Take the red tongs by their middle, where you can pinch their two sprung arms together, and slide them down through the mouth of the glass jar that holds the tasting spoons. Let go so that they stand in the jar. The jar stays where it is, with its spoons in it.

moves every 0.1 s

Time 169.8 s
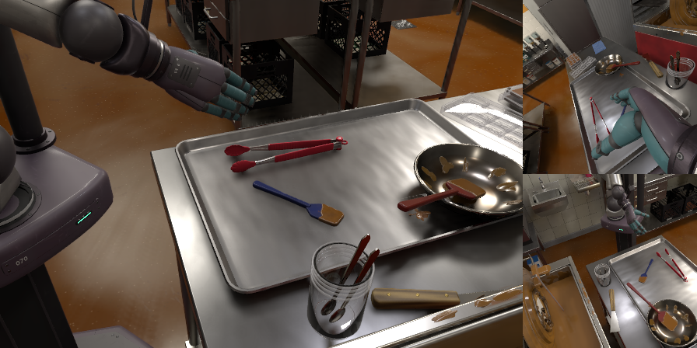C537 R485586429518557580590522463096t515488623i521606624m504606625r487607622l472604602e369516394

R499500499t500501500i500499500m500499500r500499500l500499500
R502500502499497498500t500512501i500488501m500488500r500488500l500491505
R506501505496492495500t500512501i500486501l500492504
R513502511493484490500t500514501i500487500m500488500r500489500
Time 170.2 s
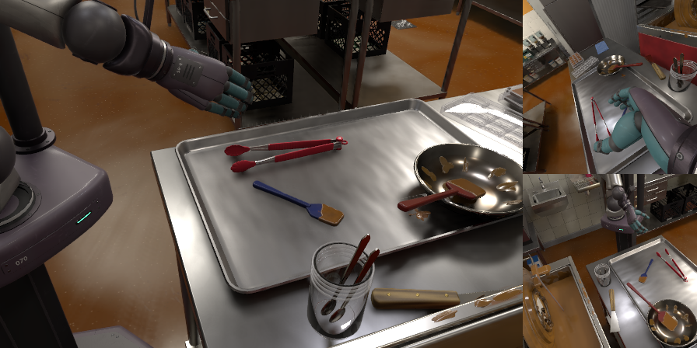C537 R486586430516559579593519467079t515499624i521593625m504595625r487596622l472596607e371515393

R518504516490477485500i500499500m500493500r500494500l501492503
R522506520489472482500t500511501i500495501m500497500r500493500l500495502
R524507522488470481500t500504500i500495500m500495500l500496501
R524509523487469480500i500497500m500495500r500496500
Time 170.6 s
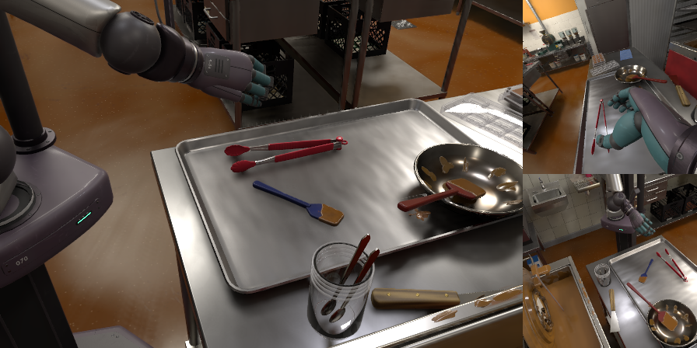C537 R493589436504567574600498496063t515509625i521586626m504588625r488588622l473588610e385512392

R523511523487469480500i500498499
R522513523487469480500t500511499i500495500m500497500
R522514523487469480500t500500499i500499500m500499500
R522515523487469480500t500497500
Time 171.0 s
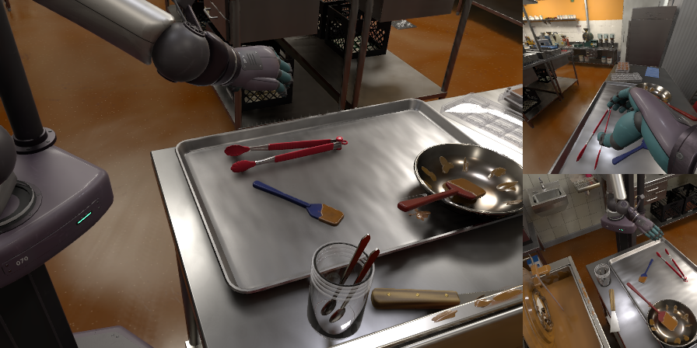C537 R500593444496578563592479532057t515512624i521584626m504585625r488587622l473588609e403512394

R521517523487470480500t500494500
R520519523487470480500
R519521523487469480500
R519522522487469480500
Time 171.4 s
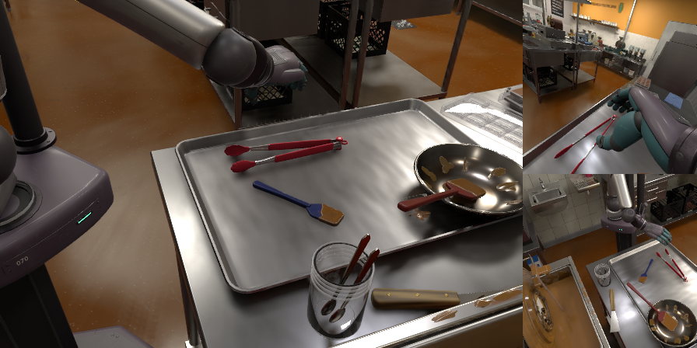C537 R507600450494587548570469565062t515508624i521585625m504585625r488587622l473588609e419515395

R519524522488469480500
R518526522488469480500
R518528521487469480500
R517529521487469481500
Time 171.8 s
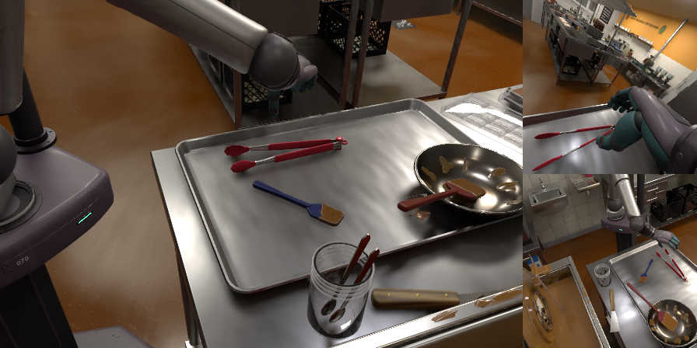C537 R514609457500594534535469588062t515508624i521585625m504585625r488587622l473588609e434521398

R516531520487470481500
R515533519487470481500
R514535518487470480500e532524520
R513538517487469480500e530526522
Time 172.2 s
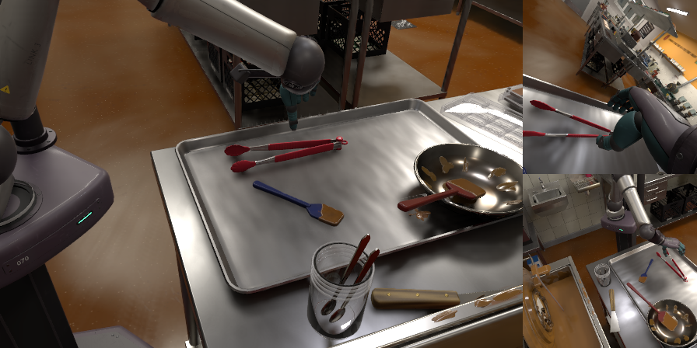C537 R520620463511597521497479598062t515508624i521585625m504585625r488587622l473588609e446528403

R512542516487469480500e528527523
R511543514489472482500e526527521
R509542511491477485500
R506534507494485490500
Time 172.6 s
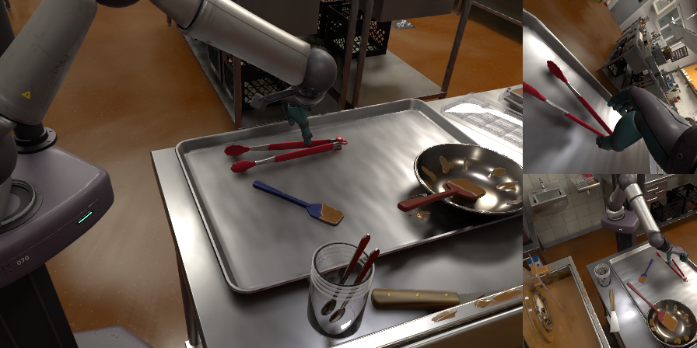C537 R525634467524596514465495594062t515508624i521585625m504585625r488587622l473588609e454537409

R502522504496492494500
R500510501
hold
R499500499500500500500
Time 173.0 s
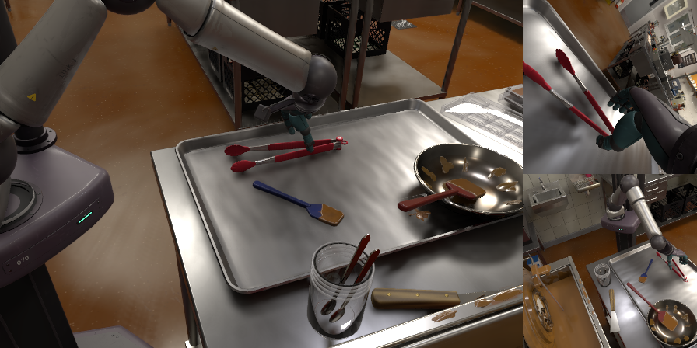C537 R525638467527596513461499592062t515508624i521585625m504585625r488587622l473588609e457539411

hold
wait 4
R498499499
R497499499
hold
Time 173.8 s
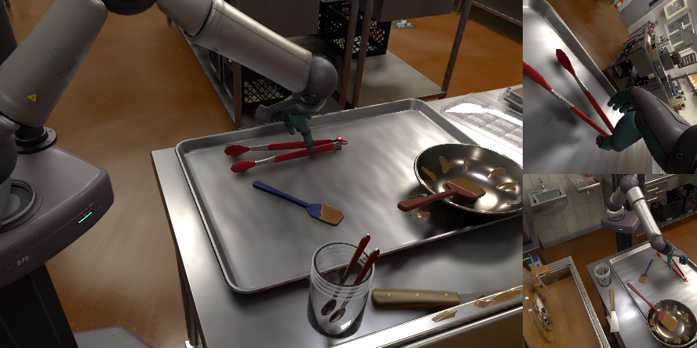C537 R525638467526596513461499592062t515508624i521585625m504585625r488587622l473588609e457540411

hold
hold
hold
R498505499
R498511498
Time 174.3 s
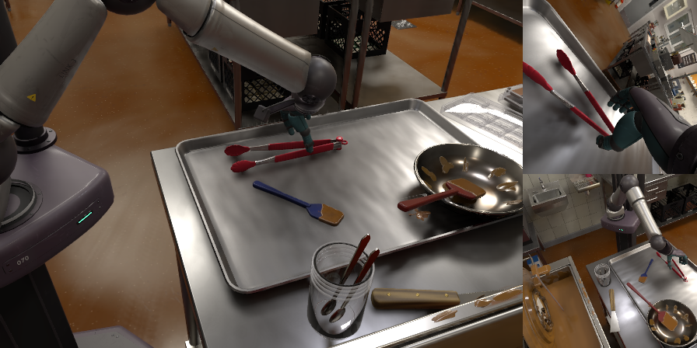C537 R525639467526596513461499592062t515508624i521585625m504585625r488587622l473588609e457539411

R498515498500499500500
R498514498
R498511499
R498507499
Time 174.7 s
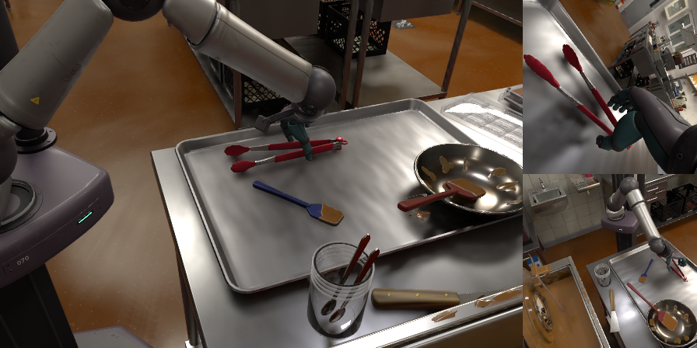C537 R525644467526596513460499592062t515508624i521585625m504585625r488587622l473588609e459541410

hold
hold
R498500500
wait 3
Rt501509500i500492500m500493500r500493500l498499500
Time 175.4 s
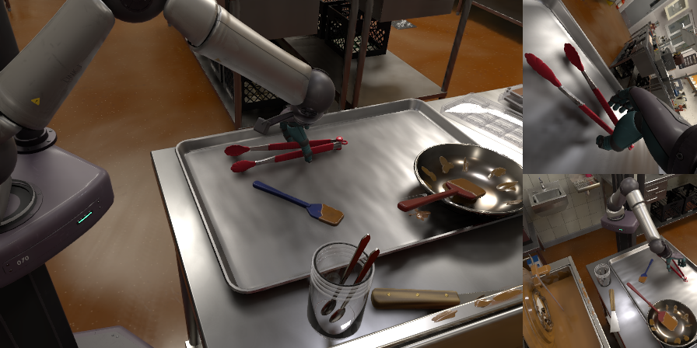C537 R525645467526596513460499592062t515508624i521585626m504585625r488586622l473588609e459542410

Rt503523500i501491501m499491501r500489500l498498500
Rt502523500i502486499m499486497l499497500
Rt502522499i501485498m500486496l500496500
Rt502523496i501485497m501486495l501495500
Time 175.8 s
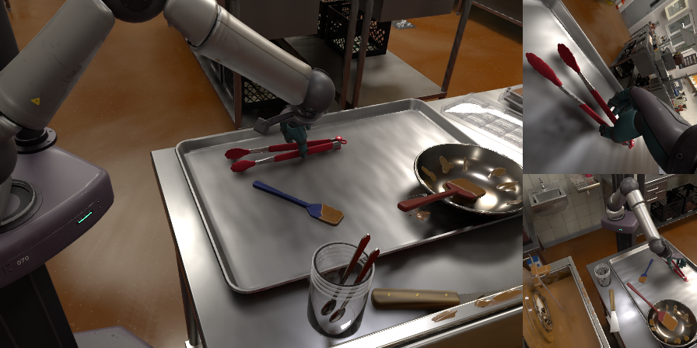C537 R525645467526596513460499592025t517530625i523571625m503569623r488576622l471583609e459542410

Rt503528492i500485496m501487494l501495500
Rt503528491i500486496m501487494l501496500
Rt503527489i498486495m501487493
Rt502527488i497486495m501488493
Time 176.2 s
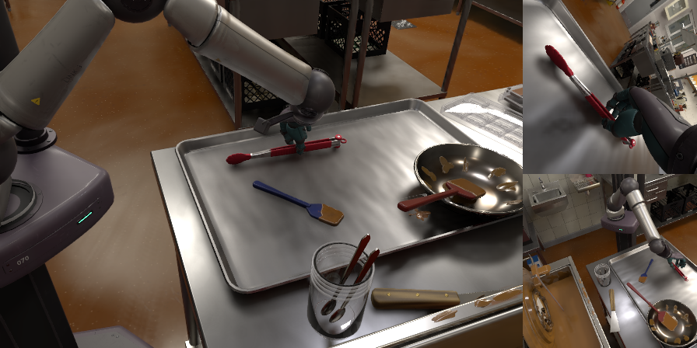C537 R525645467526596513460499592007t518542624i524565623m505562620r488576622l472578609e459542410

Rt501527488m501488493l500499500
hold
hold
hold
R510492498
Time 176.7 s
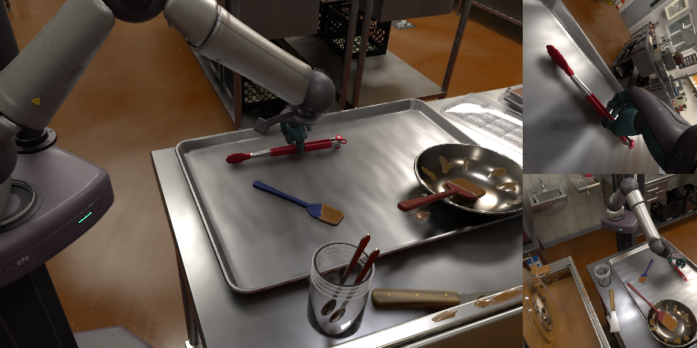C537 R525645467526596513460499592006t518542624i522564623m506562620r488576622l472578609e459542410

R522483495500501499500
R537471487501506497500
R543462477501511494500e498496494
R543455465501517490500
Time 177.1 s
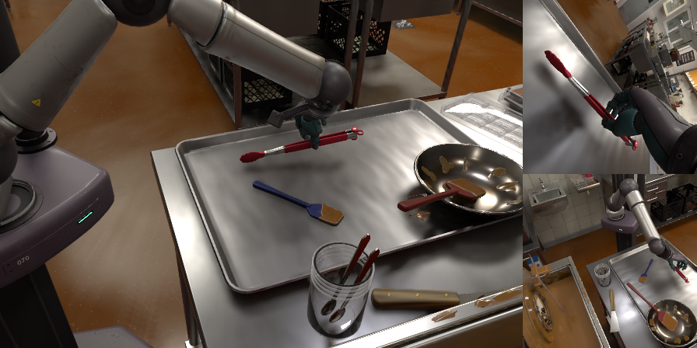C537 R534638463529595512465499594007t518542624i522564623m506562619r488576622l472578609e460543409

R538452457501521487500
R530453451500524485500
R524454448499526484500
R516455447498527483500
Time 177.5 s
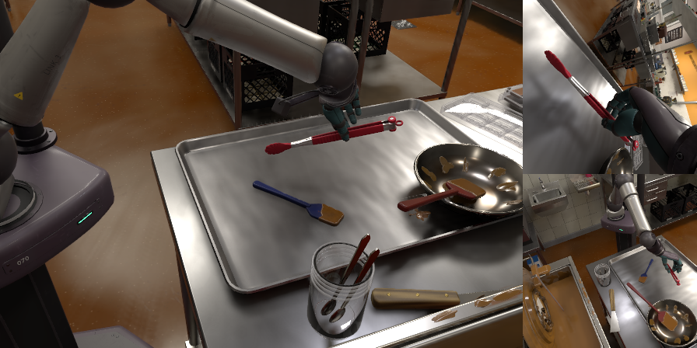C537 R546623448545589503489502599007t518541624i522564623m506562619r488576622l472578609e452534404

R510456449497527482500
R504456450495526482500
R500456453493525482500e455473500
R497455455491524481500e454476504
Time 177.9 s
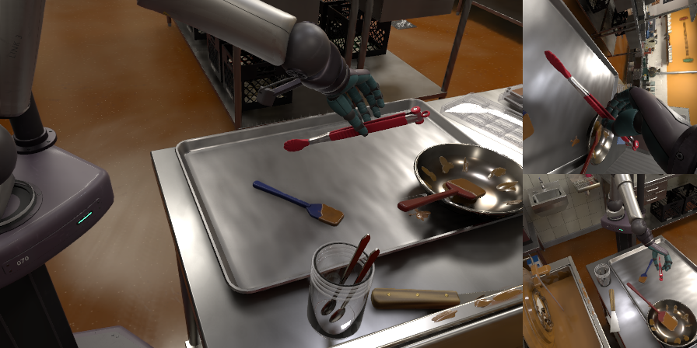C537 R550608431560578483519506598006t518541624i522564623m506562619r488576622l472578609e439523401

R494454458490523480500e454479507
R491453461488520478500e455482507
R490452464487517477500
R489452467485512476500
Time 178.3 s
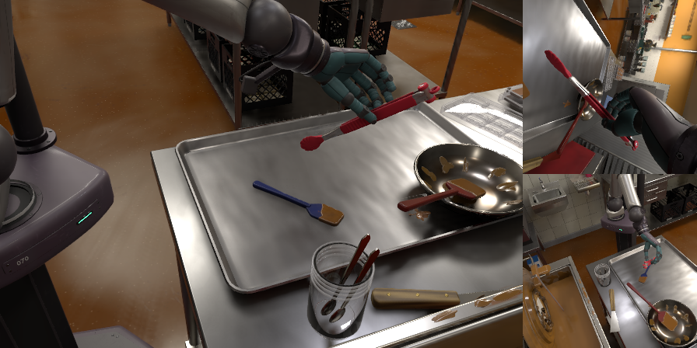C537 R548593417569559459544511589006t518541624i522564623m506562619r488576622l472578609e424517403

R489453469483508476500
R489460474484501477500
R490467478486496479500e482494472
R491472481488492481500e486496472
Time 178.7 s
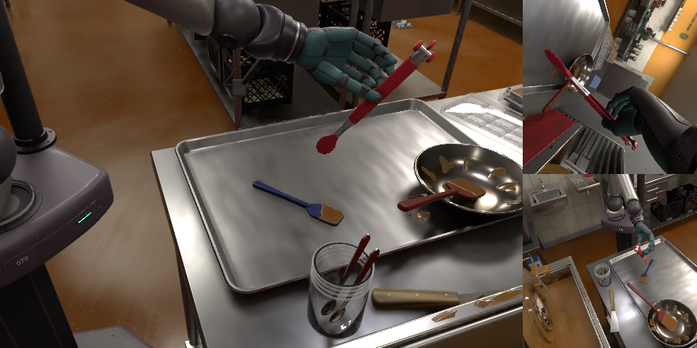C537 R545579408578533447551514585006t518542624i522564623m506562619r488576622l472578609e415514396

R491474483490489482500
R490478484491486484500
R489482482492484485500
R488484479493482485500
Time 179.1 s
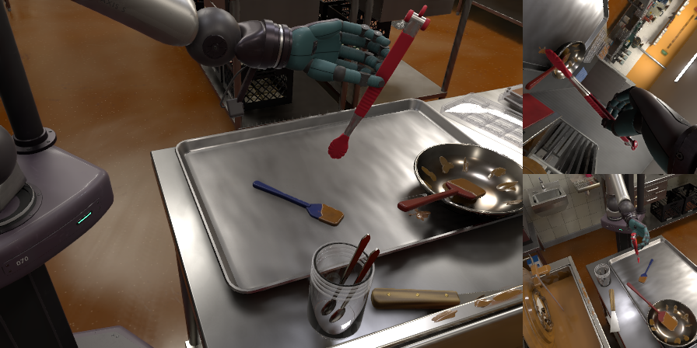C537 R543571402589511456543514589006t518542624i522564623m506562619r488576622l472578609e410513389

R486486475494479485500
R484489469495476484500
R482491462496474484500
R480495452497472485500
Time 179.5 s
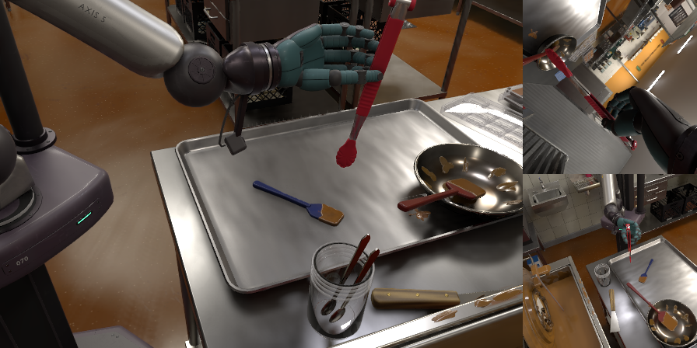C537 R539566394597492479522514596006t518542624i522564623m506562619r488576622l472578609e409513384

R479497443499472486500
R479503433500474488500
R480508427500478490500
R482515432500485493500
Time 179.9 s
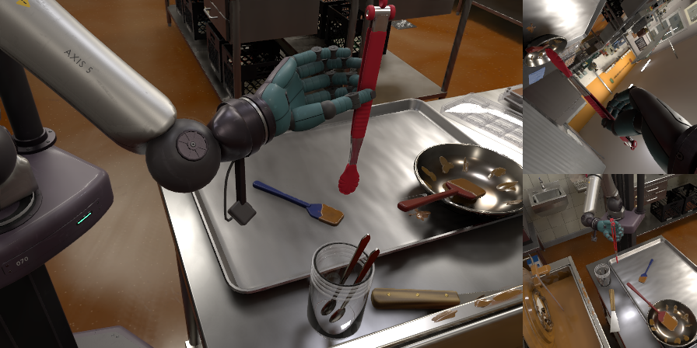C537 R533565376597478508495514599006t518542624i522564623m506562619r488576622l472578609e417517372

R484519444500491495500
R489516464
R493510480
R497504492
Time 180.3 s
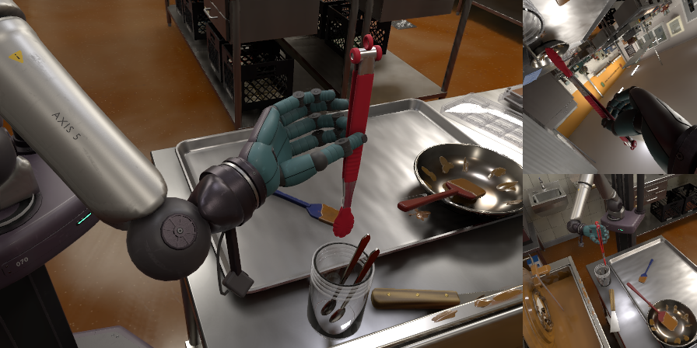C537 R528570362595474516487514598006t518542624i522564623m506562619r488576622l472578609e422522362

hold
hold
hold
hold
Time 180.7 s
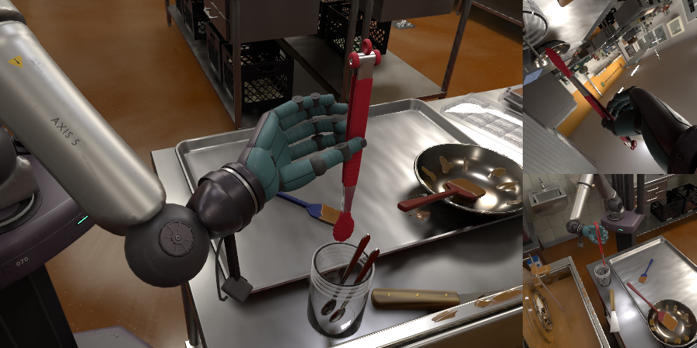C537 R528571362595474515488514598006t518542624i522564623m506562619r488576622l472578609e422522362

R499508501499500501500
R499518502499501502500
R498533503
R498544503
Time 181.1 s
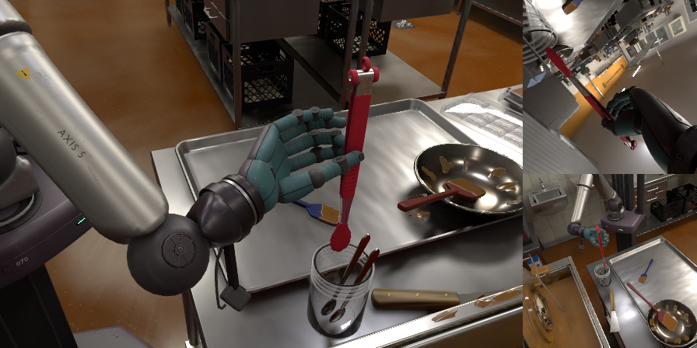C537 R528577362596476515488515598006t518542624i522564623m506562619r488576622l472578609e424523361

R498552503
R498555503
R498552502
R498547501
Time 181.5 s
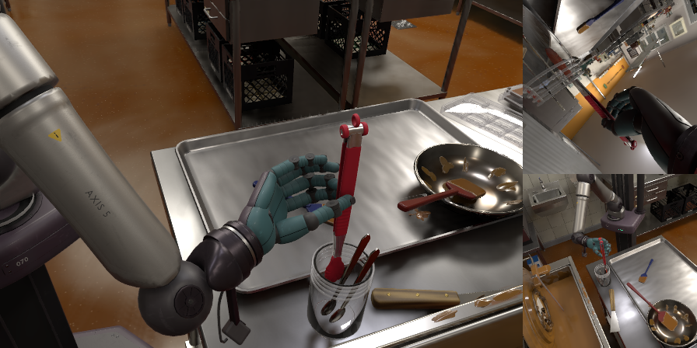C537 R528595363596476515489515598006t518542624i522564623m506562619r488576622l472578609e431530353

R498540501e517523479
R498533500
R499524500
R499516500
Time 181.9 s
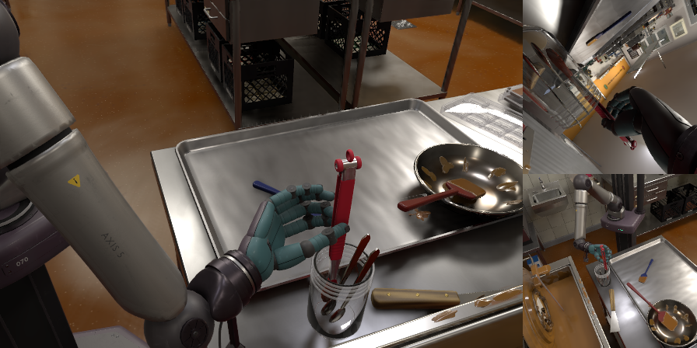C537 R528606363596476515489515598006t518542624i522564623m506562619r488576622l472578609e436536347

R499509501
hold
hold
hold
Rt495491501i500504499m500504499r500503500l500505500
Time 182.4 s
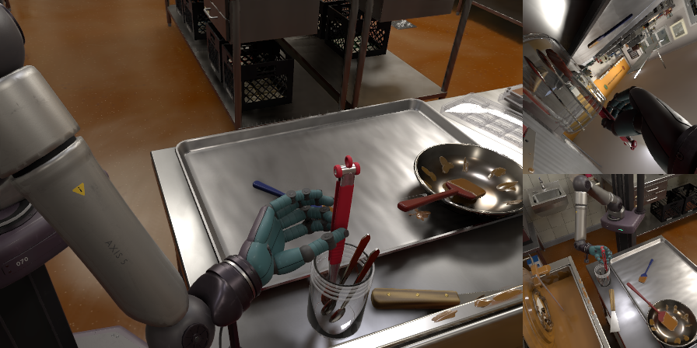C537 R528607363596476515488515598006t518542624i522564623m506562619r488576622l472578609e437538346

Rt494482501i499507499m501507498
Rt493474502i499507499m502507498r500502500
Rt493471499i499507499m502507498
Rt495471496i500509500m500511501
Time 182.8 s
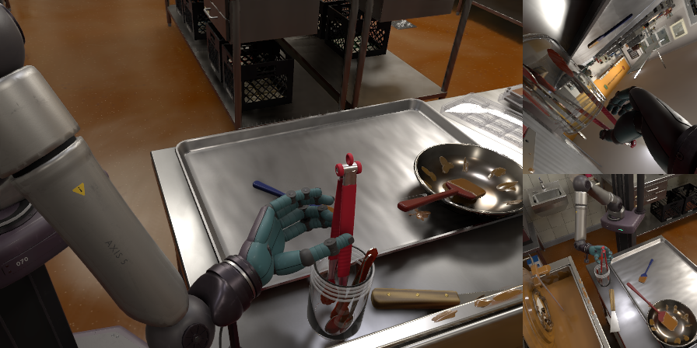C537 R528607363596476515488515598041t511515626i521572622m508570617r488578622l472582609e437538346

Rt496477496i500504502m498504504
Rt497492498i500498502m497497503
Rt499501500m497494503
Rt500505501i500499502m498497503
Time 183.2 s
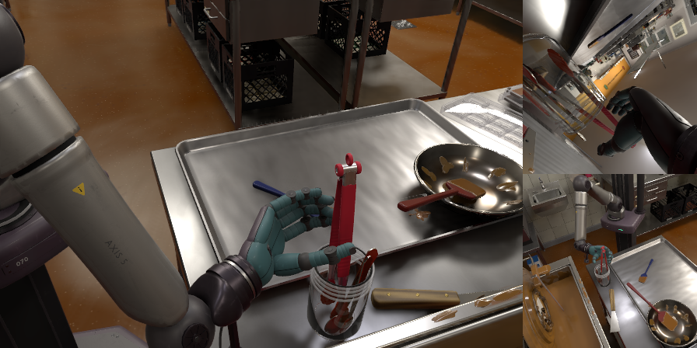C537 R528607363596476515488515598061t507497623i521575624m505572621r488578622l472582609e437538346

Rm499500503
Ri500500501m500502503
Rm500502502
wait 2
R489495498
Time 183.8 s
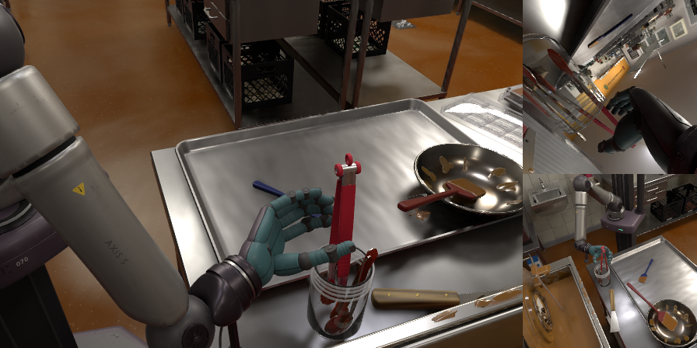C537 R528607363596476515488515598059t508500624i521575626m504574625r488578622l472582609e437538346

R478491496
R463484493
R452479492
R446475491
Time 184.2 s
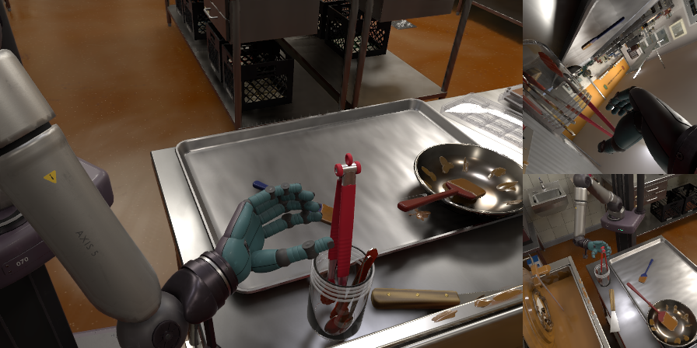C537 R519604361596476515488515598059t508500624i521575626m504574625r488578622l472582609e431533348

R445473490
R451474492
R460478493
R474485496
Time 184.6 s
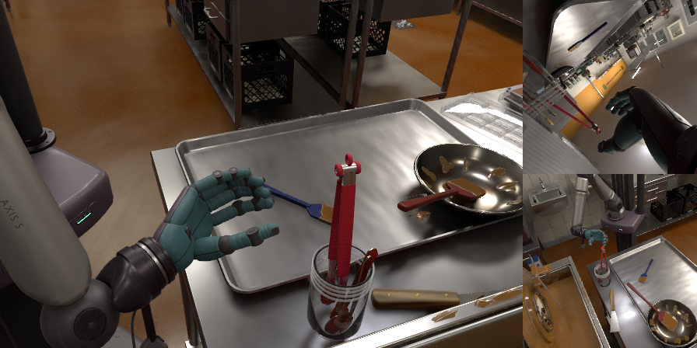C537 R503595359596476515489515598059t508500624i521575626m504574625r488578622l472582609e421525354

hold
hold
hold
hold
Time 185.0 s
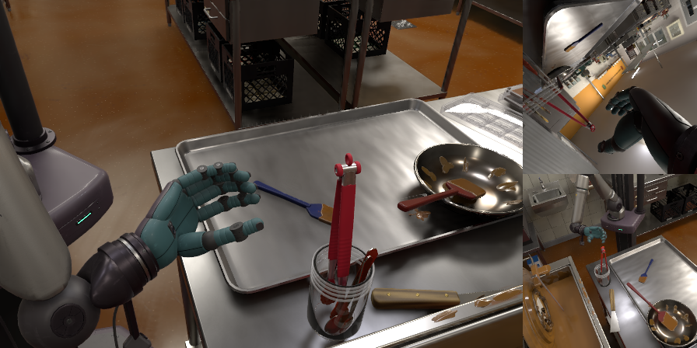C537 R500594358596476515488515598059t508500624i521575626m504574625r488578622l472582609e419524355

hold
hold
hold
hold
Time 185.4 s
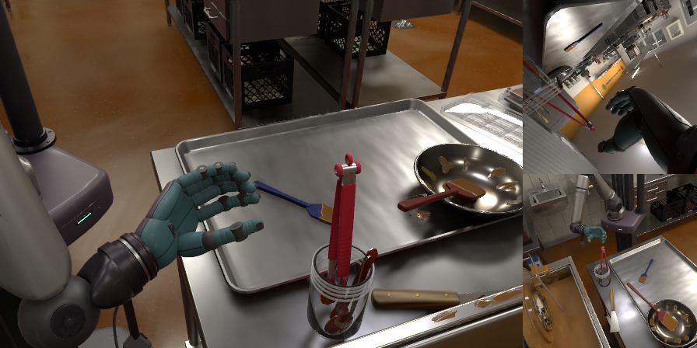C537 R500594358596476515488515598059t508500624i521575626m504574625r488578622l472582609e419524355

hold
hold
hold
hold
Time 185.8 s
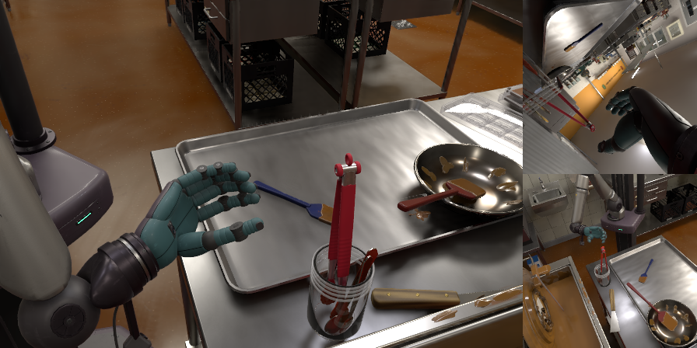C537 R500594358596476515488515598059t508500624i521575626m504574625r488578622l472582609e419524355

done
